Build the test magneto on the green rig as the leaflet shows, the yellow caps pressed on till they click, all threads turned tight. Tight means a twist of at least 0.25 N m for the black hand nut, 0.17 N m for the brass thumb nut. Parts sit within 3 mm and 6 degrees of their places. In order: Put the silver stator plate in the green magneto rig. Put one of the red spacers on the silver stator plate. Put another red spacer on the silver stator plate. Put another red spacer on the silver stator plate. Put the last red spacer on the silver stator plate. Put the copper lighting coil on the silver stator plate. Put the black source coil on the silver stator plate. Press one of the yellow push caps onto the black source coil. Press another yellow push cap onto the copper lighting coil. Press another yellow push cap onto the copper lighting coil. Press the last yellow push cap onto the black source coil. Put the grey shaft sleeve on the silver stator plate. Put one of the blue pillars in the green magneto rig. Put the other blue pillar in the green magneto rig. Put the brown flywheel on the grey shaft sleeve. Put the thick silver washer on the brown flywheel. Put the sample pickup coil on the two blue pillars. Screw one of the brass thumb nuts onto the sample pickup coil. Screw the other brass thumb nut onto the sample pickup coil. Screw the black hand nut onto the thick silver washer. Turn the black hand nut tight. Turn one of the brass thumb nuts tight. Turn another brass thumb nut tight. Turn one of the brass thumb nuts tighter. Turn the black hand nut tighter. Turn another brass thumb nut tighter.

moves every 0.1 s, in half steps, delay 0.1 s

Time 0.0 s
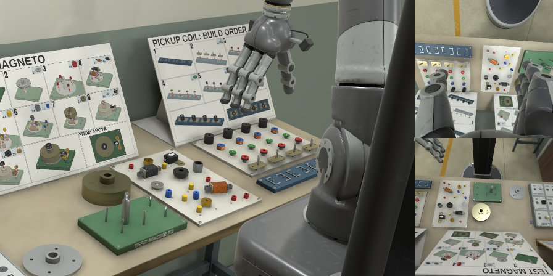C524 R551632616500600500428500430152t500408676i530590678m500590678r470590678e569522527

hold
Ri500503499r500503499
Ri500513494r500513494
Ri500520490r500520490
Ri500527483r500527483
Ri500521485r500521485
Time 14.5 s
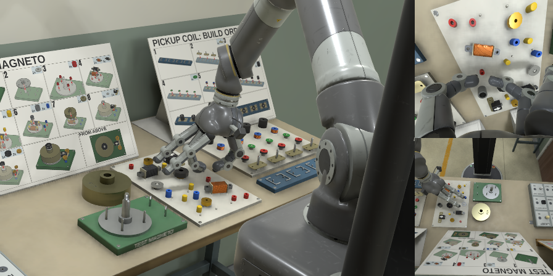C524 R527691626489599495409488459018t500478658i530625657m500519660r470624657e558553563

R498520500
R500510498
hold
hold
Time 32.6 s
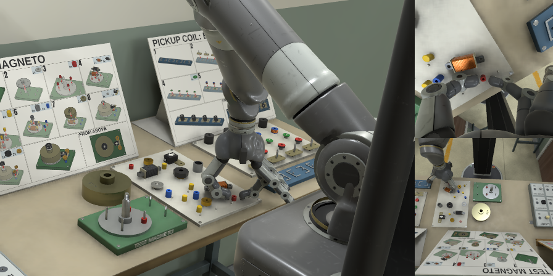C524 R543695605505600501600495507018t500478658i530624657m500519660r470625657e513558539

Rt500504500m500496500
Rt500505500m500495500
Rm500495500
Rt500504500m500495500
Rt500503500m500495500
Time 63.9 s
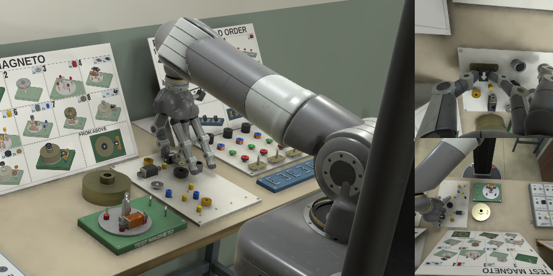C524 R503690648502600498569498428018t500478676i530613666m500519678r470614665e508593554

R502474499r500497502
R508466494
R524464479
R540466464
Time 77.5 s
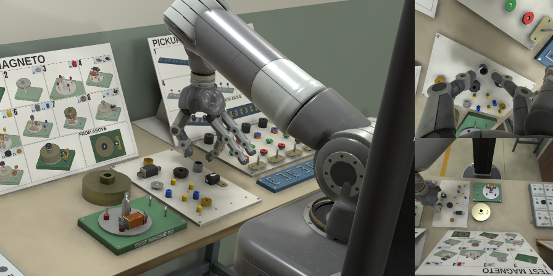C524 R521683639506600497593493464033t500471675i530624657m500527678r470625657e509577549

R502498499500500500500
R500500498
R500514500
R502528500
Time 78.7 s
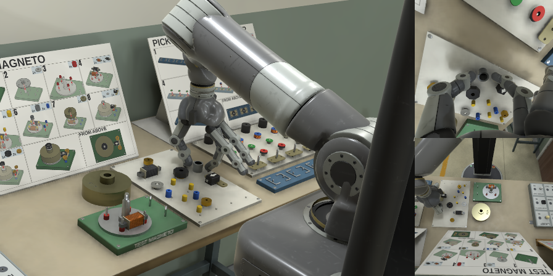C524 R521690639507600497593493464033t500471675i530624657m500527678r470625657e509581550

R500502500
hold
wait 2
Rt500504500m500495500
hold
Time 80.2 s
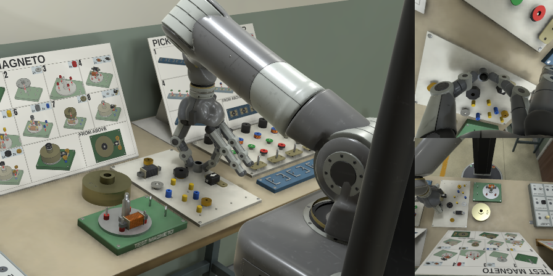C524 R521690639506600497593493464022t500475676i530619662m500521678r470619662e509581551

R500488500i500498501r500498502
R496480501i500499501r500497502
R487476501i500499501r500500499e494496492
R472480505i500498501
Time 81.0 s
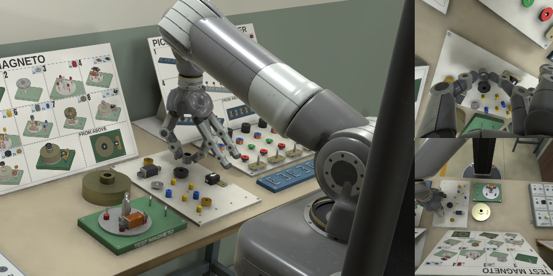C524 R511686641507600497593493464022t500475676i530618663m500521678r470614666e507583550

hold
Ri500500499
hold
Ri500499500
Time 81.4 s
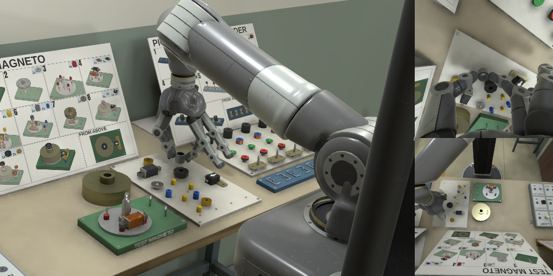C524 R509686641507600497593493464022t500475676i530615664m500521678r470614666e507584550

R500504500
R500514500500498500500
R500518500
R500516500
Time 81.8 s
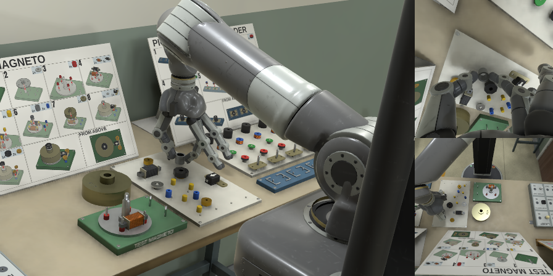C524 R509688641507600497593493465022t500475676i530615664m500521678r470614666e507585551

R500510500
hold
hold
hold
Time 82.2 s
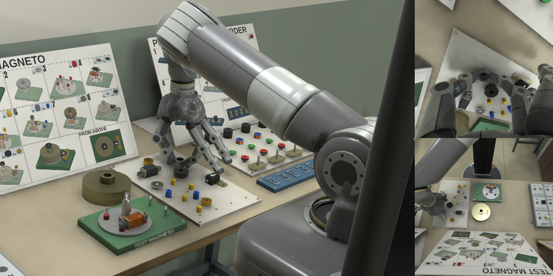C524 R509690641507600497593493465022t500475676i530615664m500521678r470614666e507586551

Rt500501500m500498500r500503498
Rt500500499m500499500r500501500
Rt500498500m500502500
Rt500497500m500503500
Rt500497500m500503500r500498502
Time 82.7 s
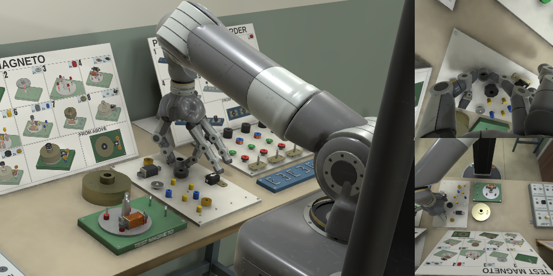C524 R509690641507600497593493465025t500474675i530615664m500522678r470614666e507586551

Ri500502499m500504500r500500501
Rt500499500i500505496r500506495
Ri500507495r500509493
R500494500i500506495r500509493
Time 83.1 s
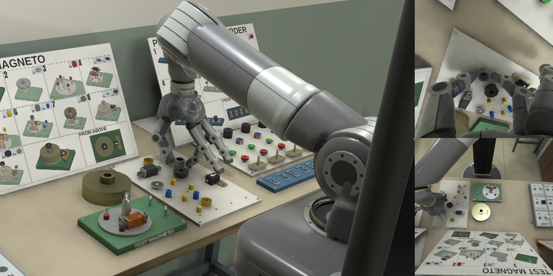C524 R509690641507600497593493465031t500472675i530620661m500526678r470616664e507586551

R500484500i500504497r500509493
R500478500i500502498
R500478500
R500484500i500501499
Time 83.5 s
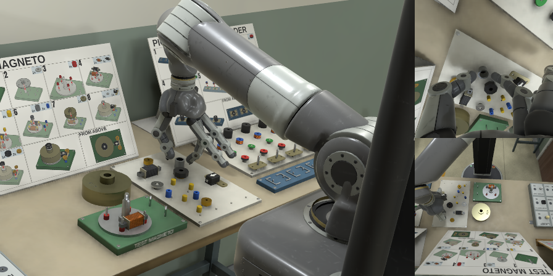C524 R509686641506600498593493465031t500472675i530624658m500526678r470624658e507584550

hold
hold
hold
R495498495500490500500t500491501m500508500
R487496486501476502500t500483501m500517500
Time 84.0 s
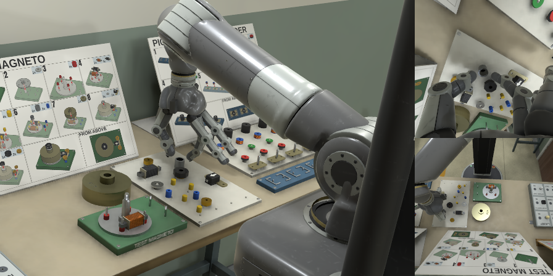C524 R509685641507600497594493466031t500472676i530625657m500526678r470624658e507583550

R478492480501462502500t500478500m500522499
R471490476501450502500
R464488471499438504500m500508500
R463486466499430504500m500503500
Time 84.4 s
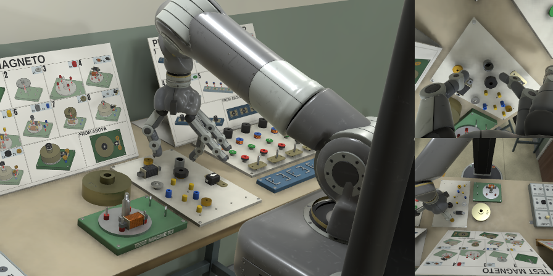C524 R504684637505600500600495498073t500451676i530625657m500548678r470624658e506575545

R461486466499426504500
R459488465499428504500
R464490469497436503500e506472485
R471494474497448503500
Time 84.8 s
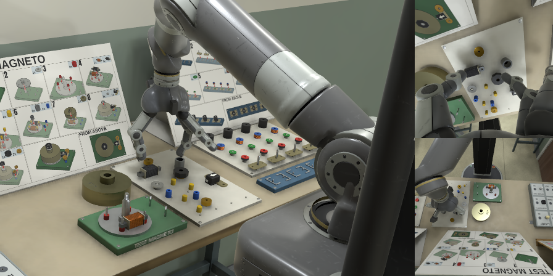C524 R495681629501600501586498551077t500449676i530625657m500550678r470624658e507567541

R481508485498466501500
R490520491498482500500
R497518497
hold
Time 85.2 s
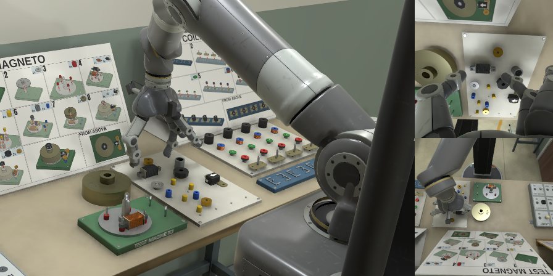C524 R491683626501600500572500569077t500449676i530625657m500550678r470624658e508567541

hold
hold
R500518500501500502500
R500536500
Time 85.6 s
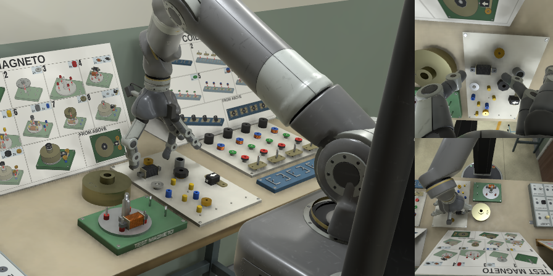C524 R491684626500600500572500569077t500449676i530625657m500550678r470624658e508567541

R500538500
R500530500
R500516498
hold
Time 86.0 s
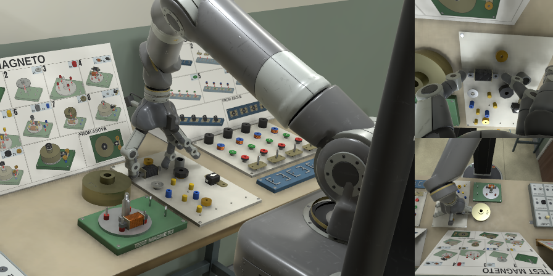C524 R492691626500600500572500569077t500449676i530625657m500549678r470624658e507570543

hold
Rt500505500m500495500
hold
Rt500505500m500495500
Rt500501500m500495500
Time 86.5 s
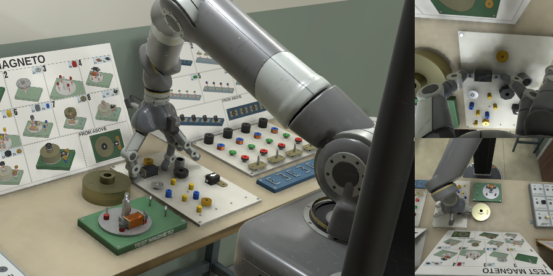C524 R491691626500600500572500569071t500452676i530625657m500546678r470624658e507570543

Rt500499500m500495500
Rm500495500
Rt500503500i500499501m500497500
Rt500505500i500493506m500495500r500497502
Rr500494505
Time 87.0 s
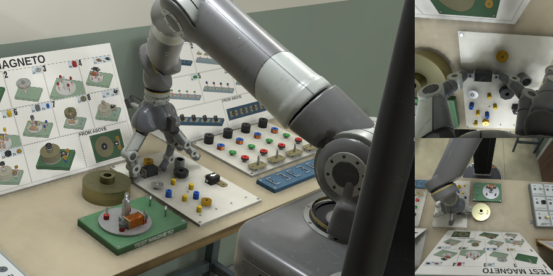C524 R492691626500600500572500569067t500452676i530624657m500543678r470623658e507570543

Rt500505499i500492506m500494499r500494505
R500498500i500492506r500497502
R500490500i500492506m500493499
R500480498t500504500i500492505r500501499
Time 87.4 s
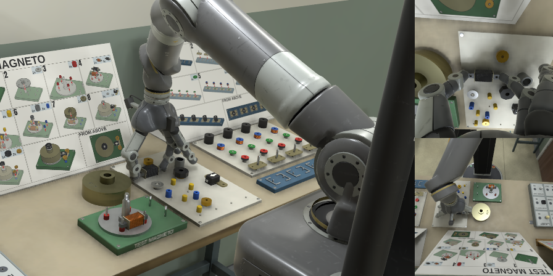C524 R491691626500600500572500569066t500454676i530614665m500543678r470612667e507570543

R499468496
R496464483i500495503r500503497
R493462463
R486466441
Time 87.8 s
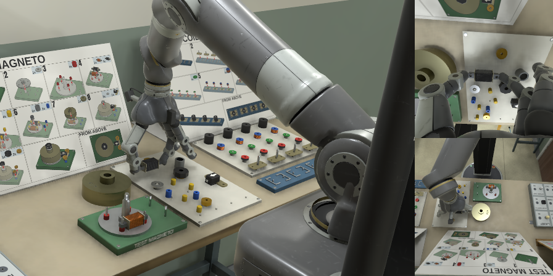C524 R491684623499600501572500569066t500454676i530606670m500543678r470609669e507564538

R481476419
R478484406
R476486404
R476488404
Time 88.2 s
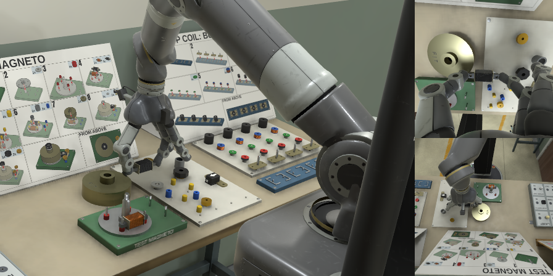C524 R487679605499600501572500569066t500454676i530605671m500543678r470608670e506553523

R477488402e493468428
R479488402
R478488406
R482492415
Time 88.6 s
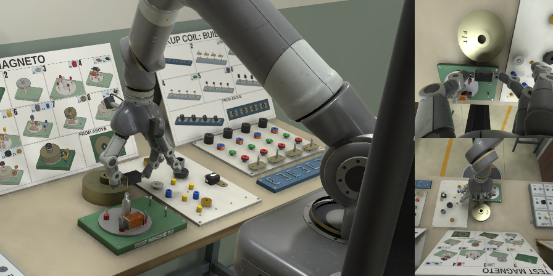C524 R482677584499600501572500569066t500454676i530605671m500543678r470608670e506545508

R484496430
R488504450
R493516471
R498518489498498500500
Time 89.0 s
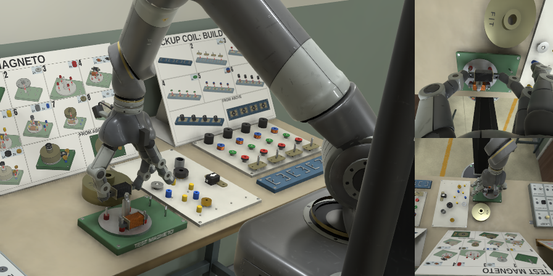C524 R479677570499600501572500569066t500454676i530605671m500543678r470608670e506543500

R500508498
hold
hold
hold
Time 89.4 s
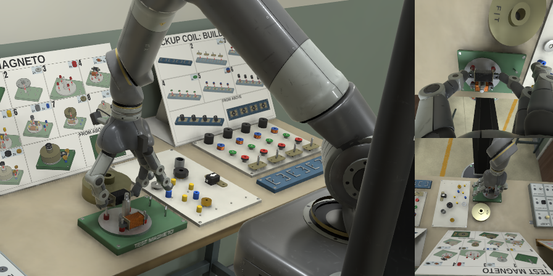C524 R479679569499600500572500570066t500454676i530605671m500543678r470608670e506544501

R498510500
R496520499
R499522498
R500520500
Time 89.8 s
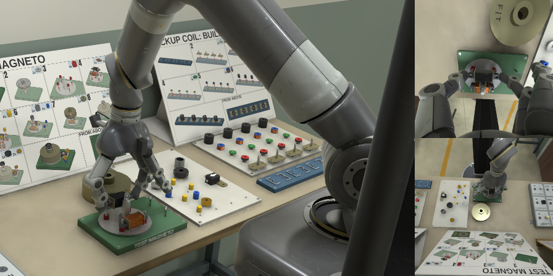C524 R478682569500600500572500570066t500454676i530605671m500543678r470608670e504545502

R502520500
R500520500
R500512500
R500504500
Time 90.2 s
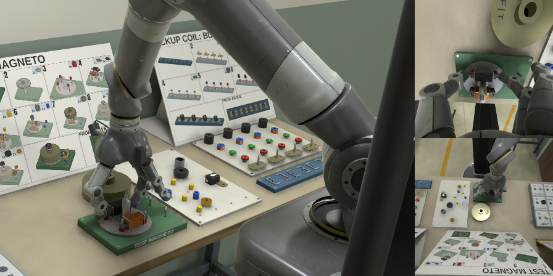C524 R478686569500600500572500570066t500454676i530605671m500543678r470608670e503548503

hold
hold
Rt500502500m500497500r500503498
Rt500499500m500500501r500501500
Rt500498500m500502500
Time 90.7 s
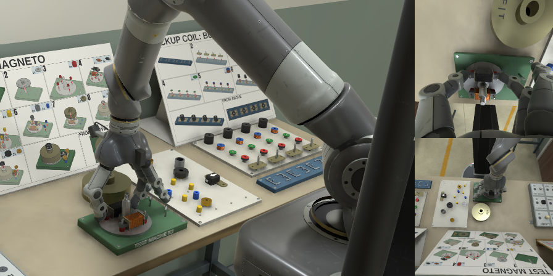C524 R478686569499600500572500570067t500453676i530605671m500544678r470608670e503548503

Rt500497500m500503500
Rt500496500m500504499r500499501
Ri500502499m500504500r500501500
Ri500511493r500509493
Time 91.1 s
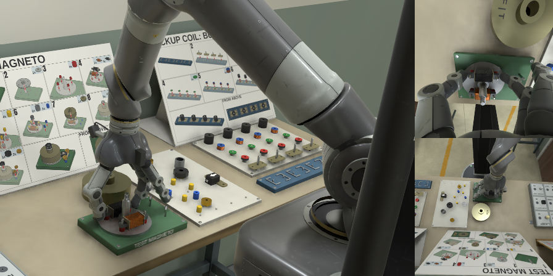C524 R478687569499600500572500570074t500450676i530606671m500548678r470608670e503548503

Ri500514490r500512491
R500492500i500513490
R500478500i500509493r500507495
R500468500i500506495r500505495
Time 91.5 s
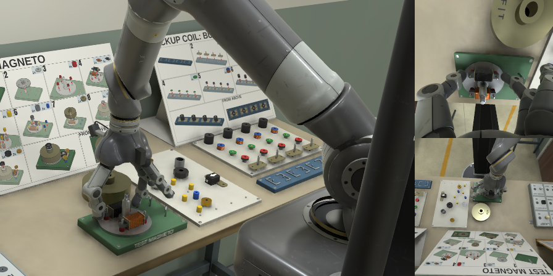C524 R478684569499600500572500570076t500449676i530621660m500549678r470619662e504546502

R500466500r500506495
R500476500
R500488500
hold
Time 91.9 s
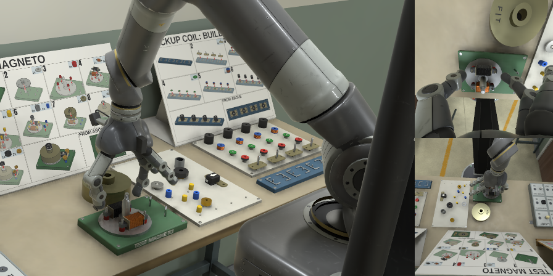C524 R478679569499600500572500570076t500449676i530624657m500549678r470625657e506544501

hold
hold
R502484500t500508500m500492500
R503466503500496500500t500512500m500488500
R516450512500488500500t500512500m500488500
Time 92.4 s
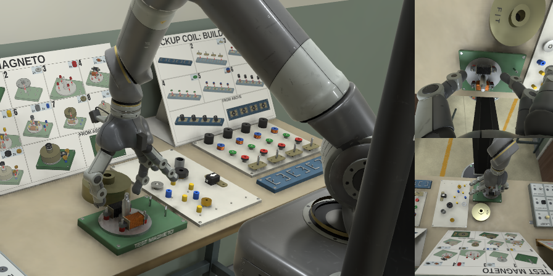C524 R478676569499600500571500571065t500455676i530624657m500542678r470625657e508542500

R531446526500480498500t500512500m500488500
R553466544503466497500t500512500m500487500
R570496558503452497500t500513500m500487500
R584518570503442497500t500513500m500489500
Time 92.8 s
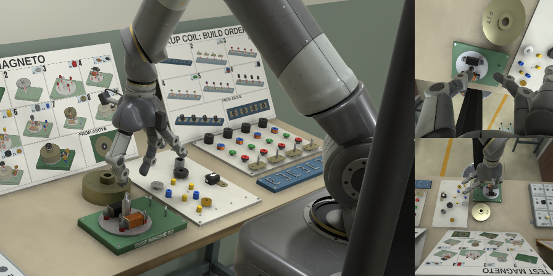C524 R489669578501600502551498586035t500469676i530624657m500527679r470625657e515536506

R591528576505436497500t500507498i500498501m500489497r500499501
R587530573504440499500t500503500i500501500m500496500r500500499
R577530564504448499500t500506498i500500501m500492497r500499500
R560536550504458499500t500513496i500496503m500483493r500496503e522512555
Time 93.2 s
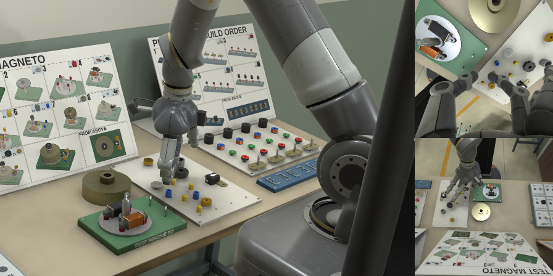C524 R507675594500600505508495600018t500476675i530625657m500518677r470621660e523536522

R541542533504470499500t500501500i500499500m500498500r500503497e512516544
R522540518504484501500i500503497m500508504r500505496e504518534
R510534509502494500500i500506494r500505496
R503518503i500503497m500506502r500505496
